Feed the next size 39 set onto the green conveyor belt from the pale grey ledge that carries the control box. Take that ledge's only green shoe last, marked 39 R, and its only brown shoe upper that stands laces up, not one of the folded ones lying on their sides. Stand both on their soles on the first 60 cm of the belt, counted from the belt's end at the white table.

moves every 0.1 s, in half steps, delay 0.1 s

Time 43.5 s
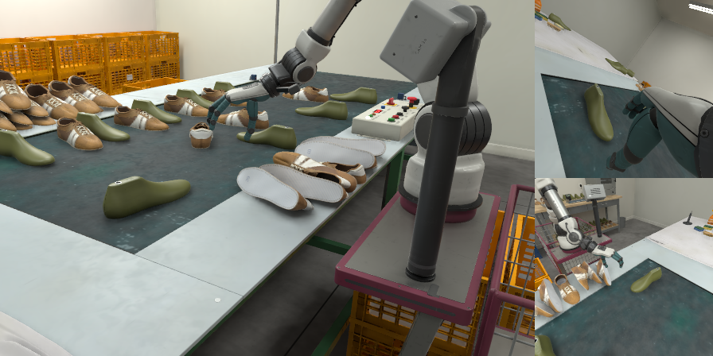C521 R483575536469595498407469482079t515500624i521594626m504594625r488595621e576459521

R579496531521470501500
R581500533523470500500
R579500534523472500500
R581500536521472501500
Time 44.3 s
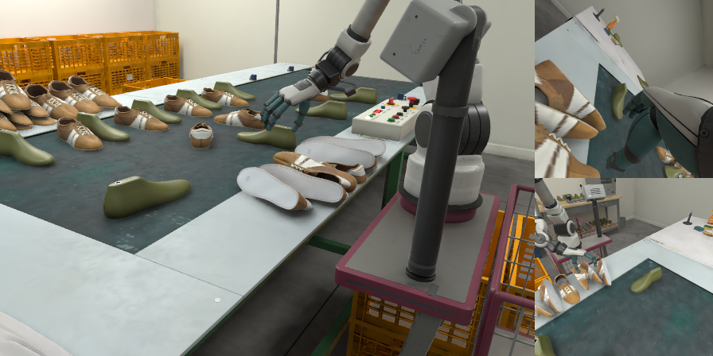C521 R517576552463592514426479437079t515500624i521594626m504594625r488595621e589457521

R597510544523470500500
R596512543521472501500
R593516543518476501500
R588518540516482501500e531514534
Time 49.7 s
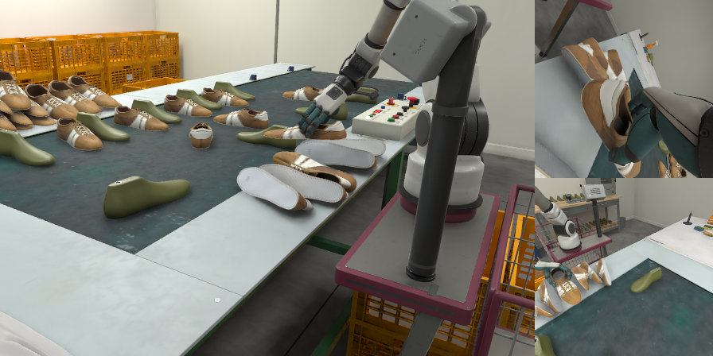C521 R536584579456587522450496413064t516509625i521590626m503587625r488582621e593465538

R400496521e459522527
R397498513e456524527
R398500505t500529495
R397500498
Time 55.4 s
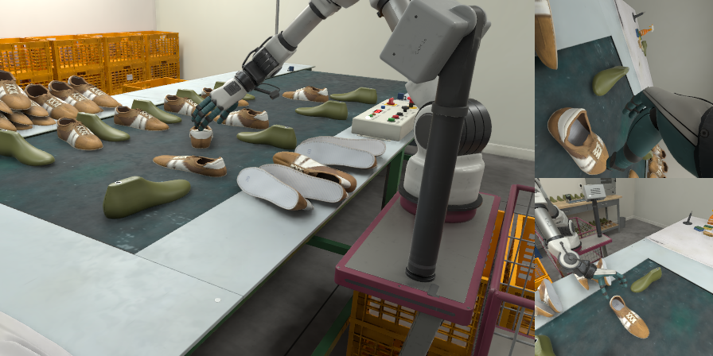C521 R464581573447580527450497413079t515500625i521594625m504594625r488594621e565477546

hold
hold
hold
hold
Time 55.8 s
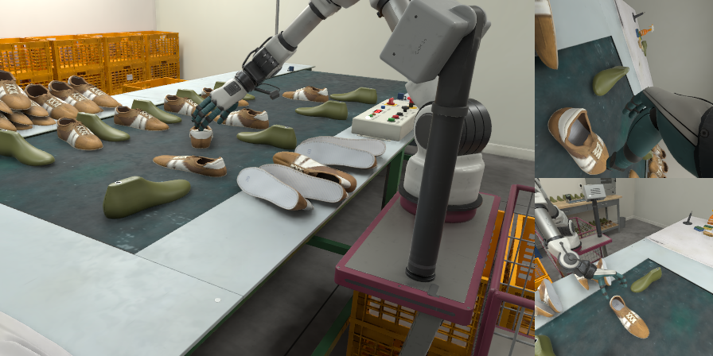C521 R464581573447580527450497413079t515500625i521594625m504594625r488594621e565477546

hold
hold
hold
hold
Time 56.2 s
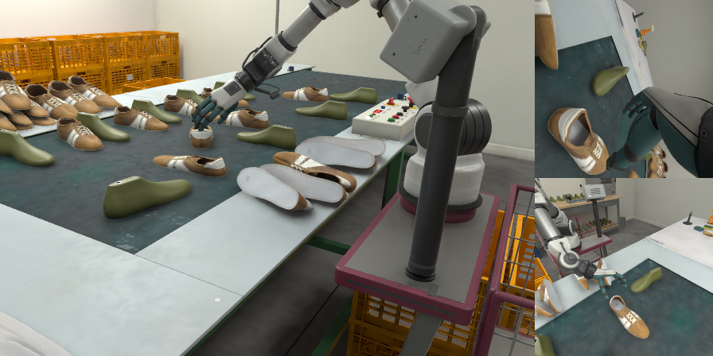C521 R464581573447580527450497413079t515500625i521594625m504594625r488594621e565477546

done
